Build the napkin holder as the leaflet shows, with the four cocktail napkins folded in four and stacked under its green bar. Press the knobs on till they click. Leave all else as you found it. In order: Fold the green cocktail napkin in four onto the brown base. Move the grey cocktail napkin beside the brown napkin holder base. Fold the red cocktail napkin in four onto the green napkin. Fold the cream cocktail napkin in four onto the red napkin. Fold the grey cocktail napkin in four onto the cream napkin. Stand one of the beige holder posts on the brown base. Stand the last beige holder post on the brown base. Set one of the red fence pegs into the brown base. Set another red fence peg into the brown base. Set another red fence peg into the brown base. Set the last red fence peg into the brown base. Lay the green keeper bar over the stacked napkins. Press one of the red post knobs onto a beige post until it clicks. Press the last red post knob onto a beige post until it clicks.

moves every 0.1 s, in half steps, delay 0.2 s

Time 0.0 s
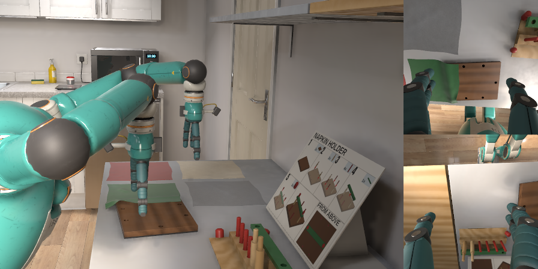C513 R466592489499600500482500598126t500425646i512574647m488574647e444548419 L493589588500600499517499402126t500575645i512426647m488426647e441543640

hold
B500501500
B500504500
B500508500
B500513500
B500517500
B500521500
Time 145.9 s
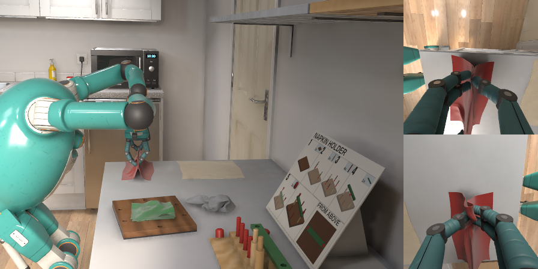C513 R439625674500600500400500490000t500492645i512506646m488508647e451567600 L434622721500600500599500514000t500511645i512493646m488495647e413549790

R502466499e496472501 L498468499
R502464499500496500500e498480499 L496466499e491478498
R502466499 L496468499
R502480499 L498480499
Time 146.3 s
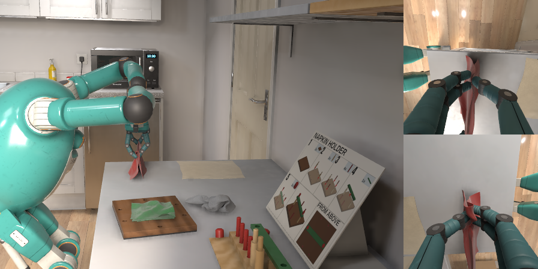C513 R439617674500600500401500487000t500492645i512506646m488508647e450561600 L433614721500600500599500514000t500511645i512493646m488495647e411544791

hold
hold
hold
hold
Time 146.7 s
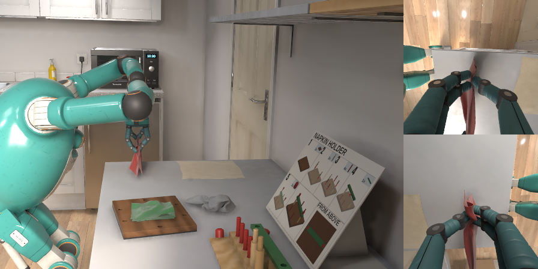C513 R439613674500600500401500486000t500492645i512506646m488508647e450560600 L433610721500600500599500514000t500511645i512493646m488495647e410543790

hold
hold
hold
hold
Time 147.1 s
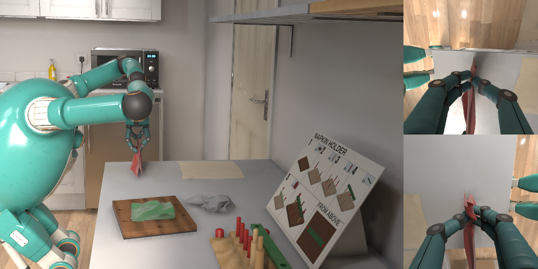C513 R439613674500600500401500486000t500492645i512506646m488508647e450560600 L433610721500600500599500514000t500511645i512493646m488495647e410543790

hold
hold
hold
hold
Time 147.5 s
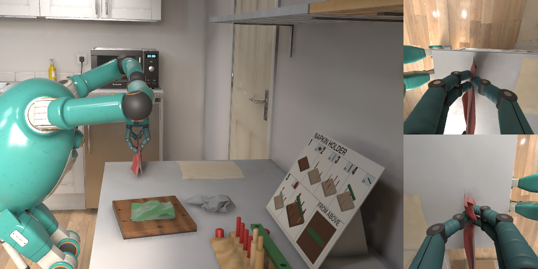C513 R439613674500600500401500486000t500492645i512506646m488508647e450560600 L433610721500600500599500514000t500511645i512493646m488495647e410543790

hold
hold
R502500501 L502500501
R509506502499498504500 L510506499499502502500
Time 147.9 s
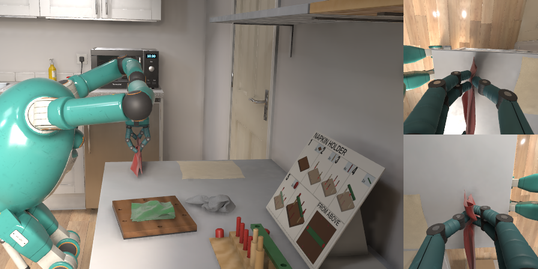C513 R439613674500600500401500486000t500492645i512506646m488508647e450560600 L433610721500600500599500514000t500511645i512493646m488495647e410543790

R516510499498498509500 L516512499498502507500
R521514500499498511500 L520514498498502509500
R521512500498498509500 L520514498499502511500
R521512500498496509500 L520514498499502511500
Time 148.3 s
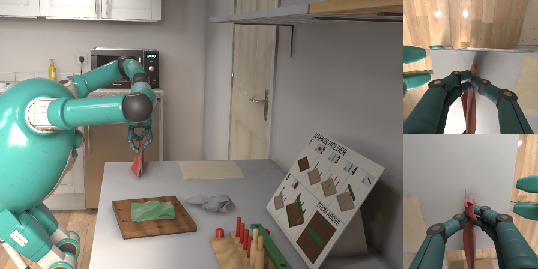C513 R442615674495600499401495485000t500493645i512506646m488508647e450562600 L436612720496600499599505513000t500510645i512493646m488495647e412545790

R521512502498496509500 L521514500498502509500
R521514502498498509500 L523516500498504509500
R521514502499498511500 L522516498498504509500
R521514500499498511500 L522516498497502509500
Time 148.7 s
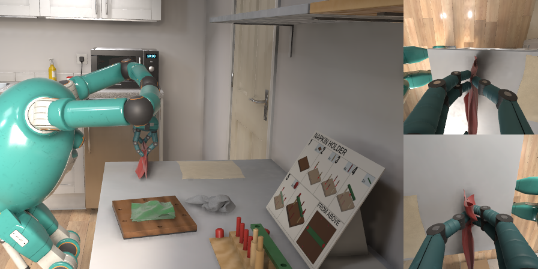C513 R446617674489599498402489483000t500493645i512506646m488508647e450564600 L439615720489599498599511511000t500510645i512493646m488495647e414547788

R523514500499498511500 L523514500497502509500
R523514501498496509500 L523514500498502509500
R523516501498496509500 L522516498499504511500
R521516502499498511500 L522516498499504511500
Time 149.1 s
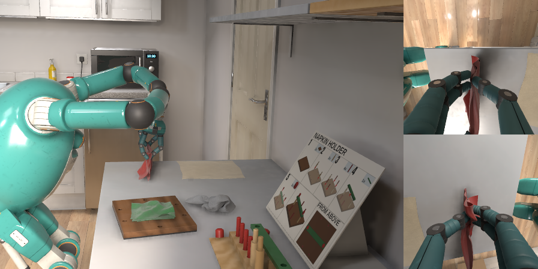C513 R451620675480598497404480480000t500493645i512506646m488508647e451568602 L445618720481598497598520509000t500510645i512493646m488495647e419552785

R521514502499498511500 L522516498497502509500
R521514500500498508500 L521518500497502509500
R521516500500498508500 L521518500498504509500
R521518500498498509500 L522518498498502509500
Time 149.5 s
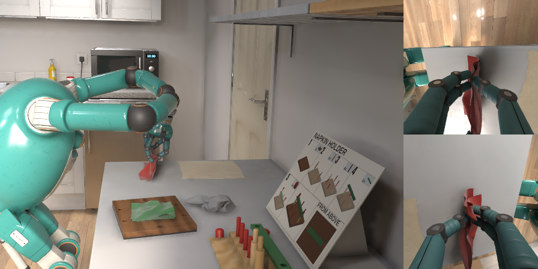C513 R456624675473596496406472479000t500493645i512506646m488508647e452571604 L449622719473596495596528506000t500510645i512493646m488495647e422556781

R521518500498496509500 L522518498498502509500
R520518503500496508500 L520518498498502509500
R520516503501498510500 L518518499498502509500
R519516501499498511500 L520518498498502509500
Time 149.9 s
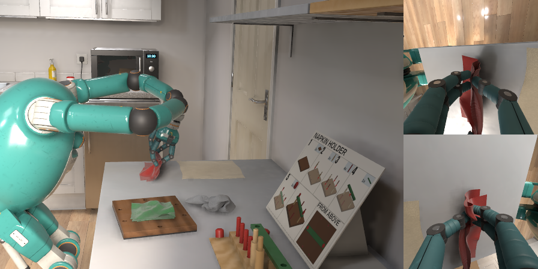C513 R460627675467594495409467477000t500493645i512506646m488508647e453573607 L454625719467594495594534504000t500510645i512493646m488495647e424559778

R519518501498498509500e504506520 L520518498498504507500
R519518501499498504500 L518518499497504505500
R517514501501498502500 L516518499
R516516499501498502500 L516516499499502502500
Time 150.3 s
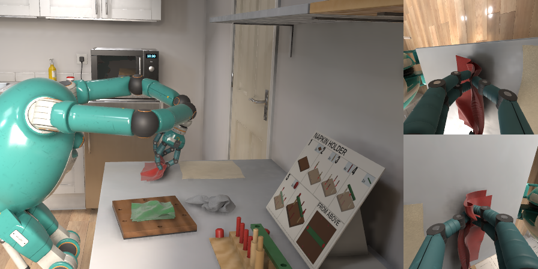C513 R464631675460592494412460476000t500493645i512506646m488508647e454576611 L458630718460592494592540501000t500510645i512493646m488495647e428565772

R516516499501498502500 L516516497
R517516501501498502500 L516518497
R515514502501498502500 L516516499498502501500
R509508502
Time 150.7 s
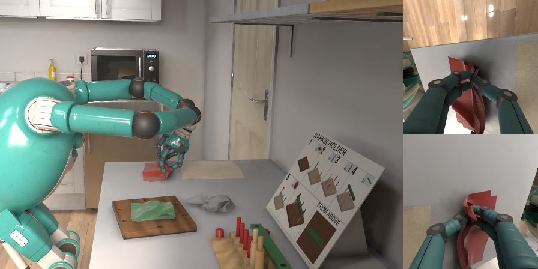C513 R467634675459591494413459474000t500493645i512506646m488508647e454578613 L461633718459591494591541500000t500510645i512493646m488495647e429567769

L504502499
hold
L500500500
Rt500514493m500488495 Li500510496m500509496
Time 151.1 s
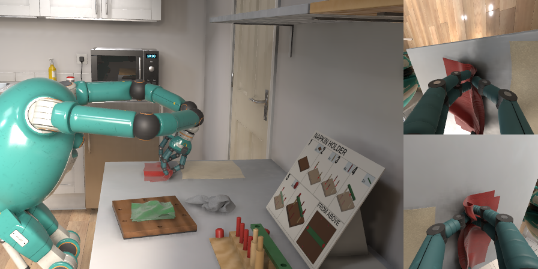C513 R469635675458591494413458474000t500493645i512506646m488508647e454579615 L463634718459591493591541499000t500510645i512493646m488495647e430569767

R502500499t500505496i500499498m500497497 Lt500496497i500501498m500500498
R502498499t500486500i500515501m500513500 L502498499t500512500i500485500m500484500
R504498501t500474501i500526501m500525500 L504498501t500524500i500475500m500473500
R504496501499500498500t500473501i500525501m500525501 L504496501t500523501i500476501m500474501
R504496501501500496500t500484500m500516500 L504496501501500496500
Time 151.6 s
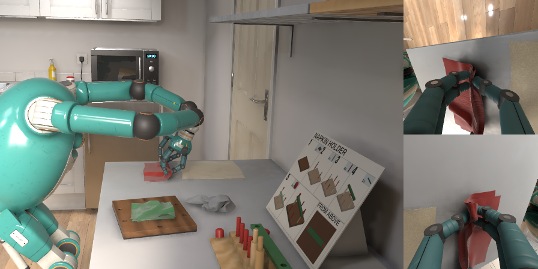C513 R469635675458591494413458474020t500481645i512518647m488518646e454579615 L463634718459591493591541499022t500521645i512481646m488482647e430569767

R504496501502500493500 L506496500502500493500i500493500
R507496502502500491500 L509496502502500493500t500502500
R509496502502500491500 L509496502502500491500
R509496502501500489500 L509496502501500489500
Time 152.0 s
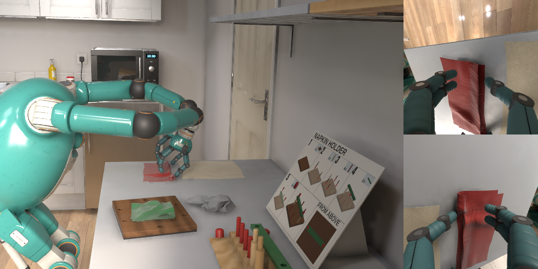C513 R470634676462592495412462473051t500465645i512533646m488534647e454578614 L465633718462592494592538499050t500534645i512467647m488467647e430568767

R511494501502500487500 L509496502502500487500
R511494501502500485500 L511494503504500484500e493476511
R511492501503500482500 L511492501503500482500
R511490503503500482500 L513490502503500482500
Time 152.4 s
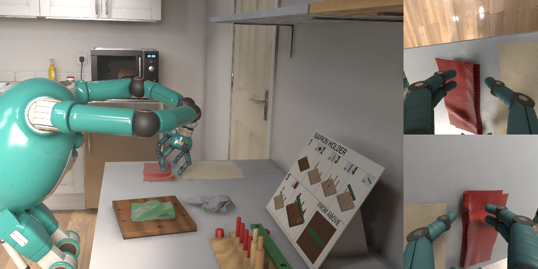C513 R473633676471596496408471473052t500465645i512534646m488534647e454576612 L467632719471596496596529500051t500535645i512466647m488466647e429564769

R515484502503500482500e499478490 L513486502503500480500
R513476502503500480500 L511476503503500480500
R509466502503500480500 L509464502501500483500
R504452501504500484500 L506452500502500485500
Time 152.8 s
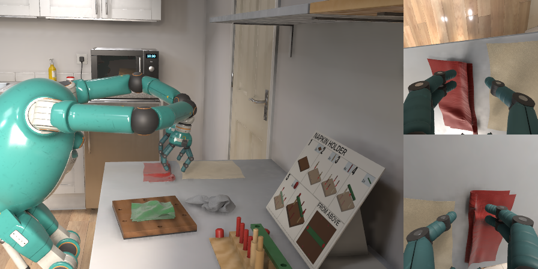C513 R476631676483599498405483473052t500465645i512534646m488534647e454574610 L470630719483599498599517500051t500535645i512466647m488466647e428561771

R500444500502500487500 L500446500502500485500
R491440498502500487500 L491440498502500487500
R483442499502502487500 L484440501503500489500
R475460501500514492500 L476458511502494493500
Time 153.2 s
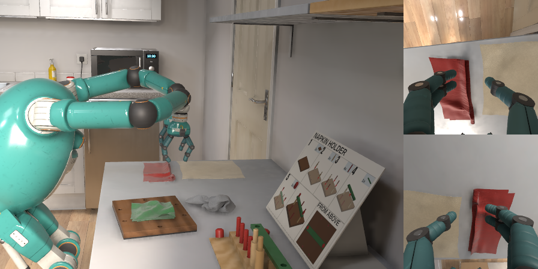C513 R476619677496600500404496472052t500465645i512534646m488534647e453566606 L470618719496600499600504500051t500535645i512466647m488466647e424552775

R471480507499526498500 L471476523501490498500
R472490510500530500500e499486502 L471486529500488500500
R471490509500532500500e498486501 L471486529500488500500
R471490507501532502500e499486502 L469486530500488500500
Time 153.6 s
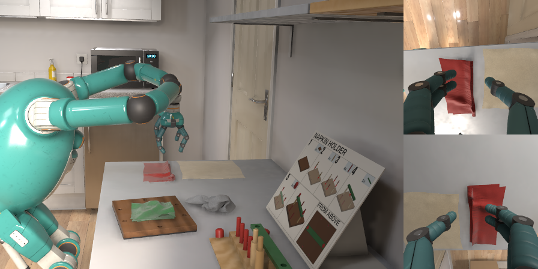C513 R471613677500600500401500485052t500465645i512534646m488534647e452563605 L465611722500600500600500505051t500535645i512466647m488466647e420548779

R473492506501530502500e499490504 L471488527501488502500
R483496505500520500500e500498500 L482492516499492502500
Re501500502
L498502501500500500500
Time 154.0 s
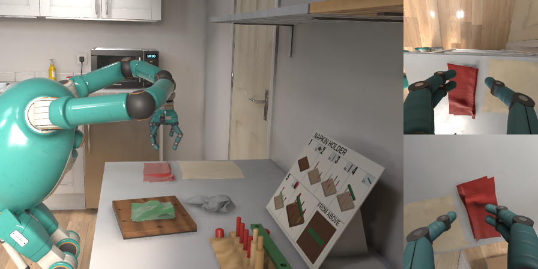C513 R466611679500600500400500507052t500465645i512534646m488534647e451560605 L459608728500600500599500514051t500535645i512466647m488466647e415546786

L502496499
R500500500
R501502502500502500500t500497500i500503500m500503500
R500506506500514500500
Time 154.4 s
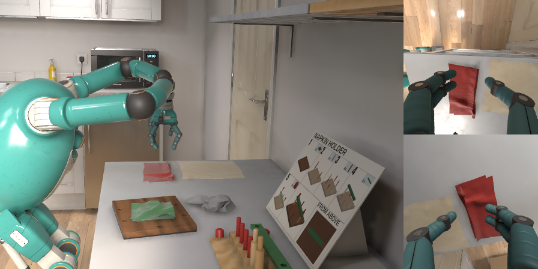C513 R465611679500600500400500509052t500465645i512534646m488534647e452560605 L459608729500600500599500514051t500535645i512466647m488466647e414546787

R501510512500528500500
R503512516500536500500
R503514516501538502500
R500514515501536502500
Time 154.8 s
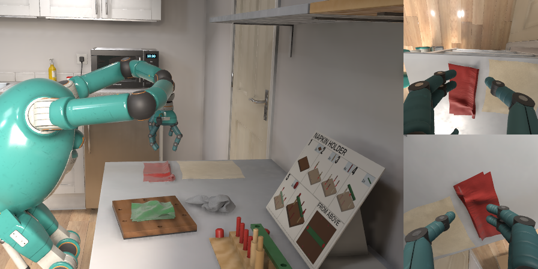C513 R466612681500600500403500522057t500463645i512536646m488536647e452561607 L459609729500600500599500514051t500535645i512466647m488466647e414546787

R500512515502536499500
R501512516502536499500
R503514516500536500500
R502514514500536500500e502498514
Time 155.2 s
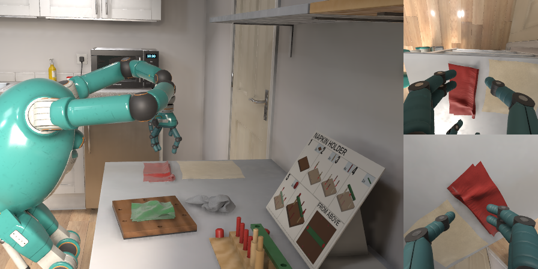C513 R466616685500600500414500551057t500463645i512536646m488537647e453562610 L459609729500600500599500514051t500535645i512466647m488466647e414546787

R502512514500536500500
R503510516500536500500
R502514514500536500500
R500514515500536500500
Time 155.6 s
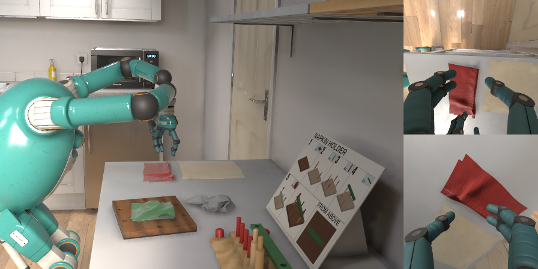C513 R466618688500600500431500573057t500462645i512536646m488537647e454563614 L459609729500600500599500514051t500535645i512466647m488466647e414545787

R500514515500536500500
R502514514500536500500
R502516514502536499500
R502518514502528499500
